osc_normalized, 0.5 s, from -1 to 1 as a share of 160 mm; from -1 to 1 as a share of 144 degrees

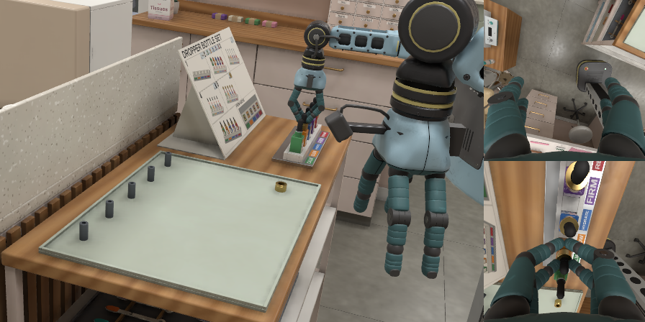R 266 -592 967, 1 0 -100, -98 21 -1, 0, tips 19 -8 130, 19 7 131, -19 13 131, -19 -13 131. L 356 406 1161, 0 0 -100, 0 -100 0, 112, tips 19 66 131, 19 -66 131, -19 -66 131, -19 66 131. Base. Camera 585 973 1459, -10 -92 -38, -99 6 10

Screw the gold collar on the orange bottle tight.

[-0.069, 0.089, -0.007, 0.000, 0.001, -0.385, 1.00, 0.000, 0.000, 0.000, 0.000, 0.000, 0.000, 0.000, 0.003, 0.006, 0.000, 0.025, 0.004, -0.003, 0.004, 0.000, 0.000, 0.000, 0.000, -1.00, 0.000, 0.000, 0.000, 0.000, 0.000, 0.000, 0.000, 0.000, 0.000, 0.000, 0.000, 0.000, 0.000, 0.000, 0.000]
